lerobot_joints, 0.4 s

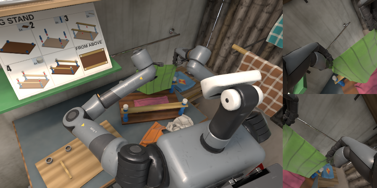R joints 36 49 -20 130 26 -95 53, 581 -202 1136, 31 -2 -95, 95 -8 31, 0, tips 15 39 122, 24 49 124, 6 49 124, -13 48 121. L joints 64 42 -49 115 34 -80 59, 613 -10 1134, 29 -9 -95, -91 28 -31, 0, tips 17 -47 122, 25 -59 124, 6 -55 125, -13 -51 121. Torso joints 655. Base. Camera -119 312 1730, 64 -30 -71, -36 -93 7
{"right_j1.pos": 35.7, "right_j2.pos": 49.5, "right_j3.pos": -19.9, "right_j4.pos": 130.4, "right_j5.pos": 26.1, "right_j6.pos": -94.9, "right_j7.pos": 52.5, "right_grip.pos": 0, "right_thumb_x.pos": 14.9, "right_thumb_y.pos": 38.7, "right_thumb_z.pos": 122.4, "right_index_x.pos": 23.6, "right_index_y.pos": 48.8, "right_index_z.pos": 124.4, "right_middle_x.pos": 5.6, "right_middle_y.pos": 49.1, "right_middle_z.pos": 123.9, "right_ring_x.pos": -12.6, "right_ring_y.pos": 47.7, "right_ring_z.pos": 121.2, "left_j1.pos": 63.8, "left_j2.pos": 41.9, "left_j3.pos": -49.0, "left_j4.pos": 115.3, "left_j5.pos": 34.2, "left_j6.pos": -79.9, "left_j7.pos": 58.7, "left_grip.pos": 0, "left_thumb_x.pos": 16.8, "left_thumb_y.pos": -46.9, "left_thumb_z.pos": 122.4, "left_index_x.pos": 24.6, "left_index_y.pos": -58.6, "left_index_z.pos": 123.8, "left_middle_x.pos": 5.6, "left_middle_y.pos": -54.6, "left_middle_z.pos": 125.0, "left_ring_x.pos": -13.0, "left_ring_y.pos": -51.4, "left_ring_z.pos": 121.3, "t1.pos": 654.6, "forward.pos": 0.0, "left.pos": 0.0, "turn_left.pos": 0.0}

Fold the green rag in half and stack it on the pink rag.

{"right_j1.pos": 35.7, "right_j2.pos": 49.5, "right_j3.pos": -19.9, "right_j4.pos": 130.4, "right_j5.pos": 26.0, "right_j6.pos": -94.9, "right_j7.pos": 52.5, "right_grip.pos": 0, "right_thumb_x.pos": 20.7, "right_thumb_y.pos": 65.2, "right_thumb_z.pos": 110.3, "right_index_x.pos": 22.7, "right_index_y.pos": 31.3, "right_index_z.pos": 116.5, "right_middle_x.pos": 5.6, "right_middle_y.pos": 41.9, "right_middle_z.pos": 120.2, "right_ring_x.pos": -12.9, "right_ring_y.pos": 47.6, "right_ring_z.pos": 121.2, "left_j1.pos": 63.8, "left_j2.pos": 41.9, "left_j3.pos": -49.0, "left_j4.pos": 115.4, "left_j5.pos": 34.2, "left_j6.pos": -79.9, "left_j7.pos": 58.7, "left_grip.pos": 0, "left_thumb_x.pos": 20.8, "left_thumb_y.pos": -71.8, "left_thumb_z.pos": 109.4, "left_index_x.pos": 23.0, "left_index_y.pos": -45.5, "left_index_z.pos": 118.7, "left_middle_x.pos": 5.6, "left_middle_y.pos": -44.3, "left_middle_z.pos": 120.7, "left_ring_x.pos": -12.7, "left_ring_y.pos": -51.4, "left_ring_z.pos": 121.3, "t1.pos": 654.6, "forward.pos": 0.0, "left.pos": 0.0, "turn_left.pos": 0.0}
